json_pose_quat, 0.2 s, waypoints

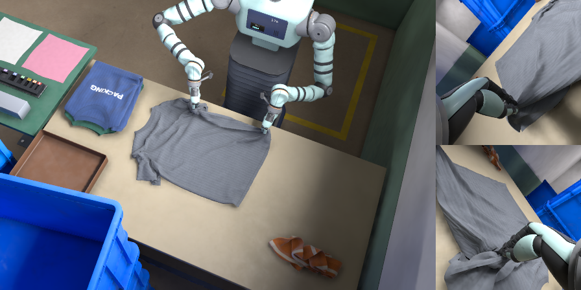R 454 -190 892, 0 0 -100, 94 34 -1, 0, tips 11 39 103, 17 36 103, 3 44 108. L 441 154 883, 0 0 -100, -100 0 0, 0, tips 13 -32 105, 18 -44 106, 5 -43 103. Base. Camera 1520 261 2671, -45 -14 -88, -37 93 5
{"right": {"position": [0.454, -0.190, 0.892], "rotation": [0.001, -0.574, -0.819, 0.003], "gripper": 0.000, "thumb": [0.011, 0.039, 0.103], "index": [0.017, 0.036, 0.103], "middle": [0.003, 0.044, 0.108]}, "left": {"position": [0.441, 0.154, 0.883], "rotation": [0.001, 0.708, -0.707, 0.002], "gripper": 0.000, "thumb": [0.013, -0.032, 0.105], "index": [0.018, -0.044, 0.106], "middle": [0.005, -0.043, 0.103]}, "base": [0.000, 0.000, 0.000]}

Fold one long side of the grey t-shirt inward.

{"right": {"position": [0.472, -0.183, 0.872], "rotation": [0.000, -0.560, -0.829, 0.000], "thumb": [0.017, 0.065, 0.089], "index": [0.015, 0.021, 0.095], "middle": [0.005, 0.028, 0.099]}, "left": {"rotation": [-0.001, 0.708, -0.706, -0.001], "thumb": [0.016, -0.065, 0.088], "index": [0.015, -0.022, 0.095], "middle": [0.004, -0.036, 0.100]}}
